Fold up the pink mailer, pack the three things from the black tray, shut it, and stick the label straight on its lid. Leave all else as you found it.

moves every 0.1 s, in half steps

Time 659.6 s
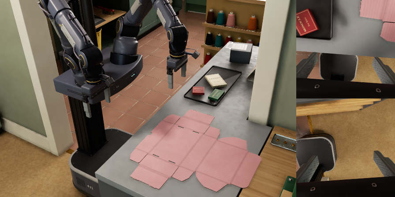C533 R445693529500600500446500416110e404592581 L529696581500600500446500416110e505609651

R500498503 L500498503
B501497500
B504490500
B509480500
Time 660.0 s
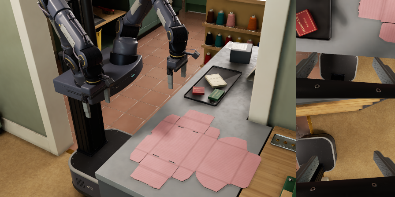C533 R444693527500600500446500416110e404592579 L528696579500600500446500416110e505609649

L497500498 B514470500
B518460500
B521452501
R496498502 B524444501
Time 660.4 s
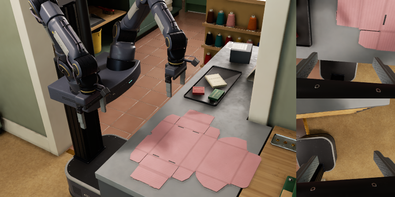C533 R441693507500600500446500416110e402592563 L525696560500600500446500416110e503609633

B526438500
B527437500
B529434501
B529435501
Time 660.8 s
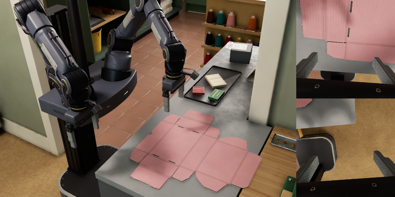C533 R438693480500600500446500416110e396592535 L521696533500600500446500416110e498609606

B528437500
B526439500
B523446500
B521453500
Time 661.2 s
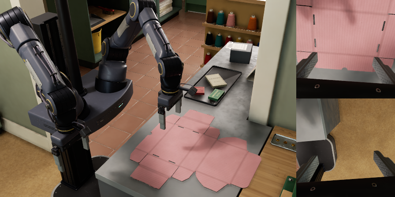C533 R433693454500600500446500416110e392592509 L516696507500600500446500416110e493609579

B517461500
B513470500
B509479500
B505490500
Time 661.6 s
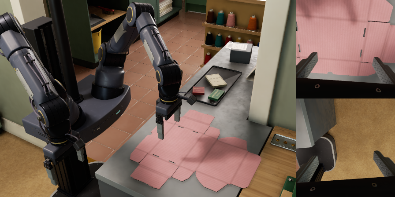C533 R431693442500600501446500416110e390592495 L514696495500600500446500416110e491609565

hold
hold
hold
hold
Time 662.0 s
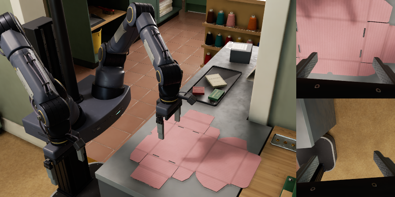C533 R431693442500600500446500416110e390592494 L515696495500600500446500416110e491609564

hold
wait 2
E505501
E526506
E553513
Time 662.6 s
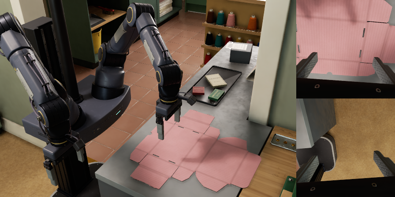C533 R431693442500600500446500416110e390592494 L515696495500600500446500416110e491609564

E575519
E577519
E556514
hold
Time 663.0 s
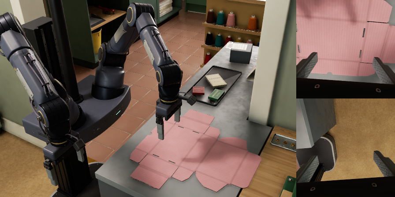C533 R431693442500600500446500416110e390592494 L515696495500600500446500416110e491609564

hold
hold
hold
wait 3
L500500504
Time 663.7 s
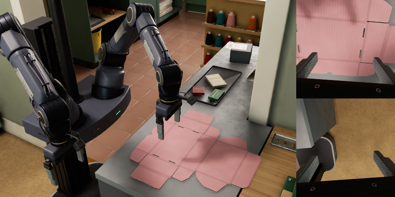C533 R431693442500600500446500416110e390592494 L515696495500600500446500416110e491609564

L501506509501502502500
L504512514504502502500e521512503
L506520520508504505500e536518508
L510524527509504506500e548524512
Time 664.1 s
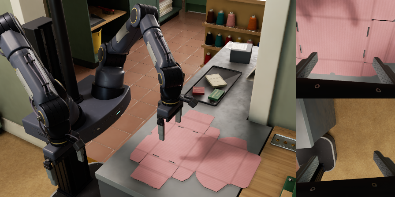C533 R431693442500600500446500416110e390592494 L516699497498600504444502417110e495611565

L513526532507506507500e554528518
L517528537507508507500e558534524
L520526539505508508500e566540532
L528522539504506509500e570544538
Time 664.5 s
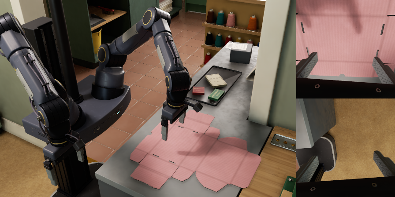C533 R431693442500600500446500416110e390592494 L519705504492599509440502420110e506617570

L535516539502506506500e571548544
L540510541499504506500e570550553
L547502539495502503500e565552560
L552498540494500502500e560552564
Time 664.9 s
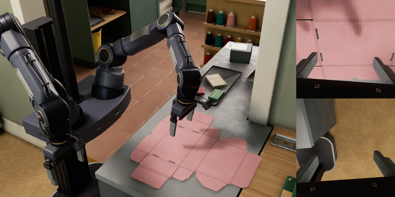C533 R431693442500600500446500416110e390592494 L528706512489599507438499422110e520627581

L559492543492498498500e553552568
L563486543491494497500e544548569
L562484541490492495500e538548566
L559482540490492495500e530542562
